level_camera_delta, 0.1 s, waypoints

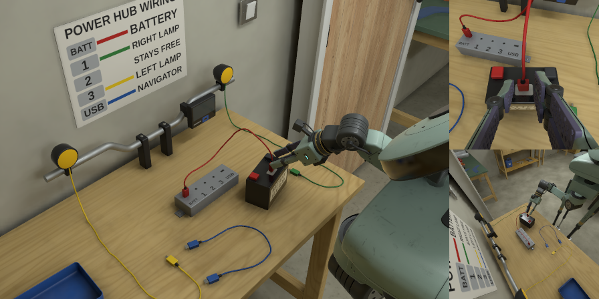R 156 832 995, -63 68 38, 50 -2 86, 28. Camera 1823, 0 62 78, 100 0 0

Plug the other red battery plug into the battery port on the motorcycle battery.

R496514501501500493501
